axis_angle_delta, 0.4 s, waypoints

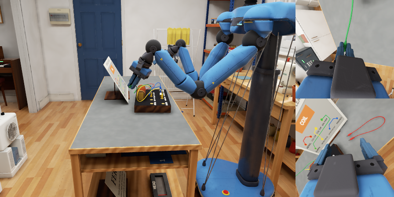R 526 -354 228, 72 -22 -66, -51 -81 -28, 94. L 691 245 209, 48 -14 -87, -78 38 -49, 10. Base. Camera 622 1337 493, -1 -95 -31, -100 1 1

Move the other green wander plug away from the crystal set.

right position: 0.0 0.0 0.0
left position: 0.4 1.2 -12.3; rotation: 0.43 0.64 -0.64 28.3; gripper: 0.0
base: 0.0 0.0 0.0
